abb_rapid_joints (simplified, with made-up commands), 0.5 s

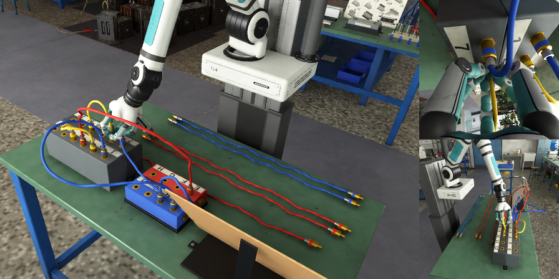R joints 13 31 127 -82 23 120, 512 -200 140, 19 -44 -88, 52 -71 47, 14, tips 0 -13 144, 12 3 142, 6 15 146, -14 7 144, -13 -7 145. Torso joints 796. Base. Camera 1144 564 798, -69 -44 -57, -57 82 6
MoveAbsJ [12.8,31.4,126.7,-81.8,23.1,120.1], v10, fine, tool0;
g_MoveTo 13.6;
Set_thumb [0.0,-12.9,143.8];
Set_index [12.3,2.8,142.4];
Set_middle [5.6,15.0,145.5];
Set_ring [-13.9,7.0,144.2];
Set_little [-12.5,-6.8,144.8];
Set_torso [795.7];
Set_base [0.0,0.0,0.0];

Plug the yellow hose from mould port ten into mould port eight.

MoveAbsJ [12.7,31.6,126.9,-83.4,23.6,121.5], v20, fine, tool0;
g_MoveTo 35.1;
Set_thumb [0.0,-23.6,146.2];
Set_index [27.7,-13.1,148.0];
Set_middle [14.3,19.7,146.7];
Set_ring [-14.2,25.2,147.3];
Set_little [-23.2,-7.4,146.8];
Set_base [0.1,0.1,0.0];
